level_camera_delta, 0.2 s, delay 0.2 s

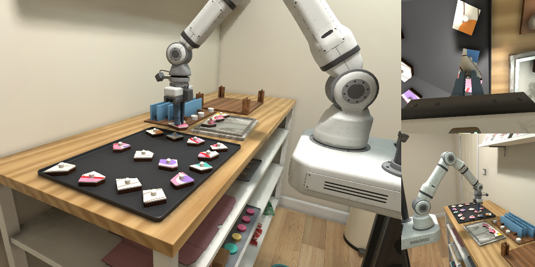R -67 242 869, 0 100 0, 48 0 88, 11. Base. Camera 1200, 1 31 95, 100 -4 0

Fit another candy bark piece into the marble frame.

R566500587500554500489 B500500500
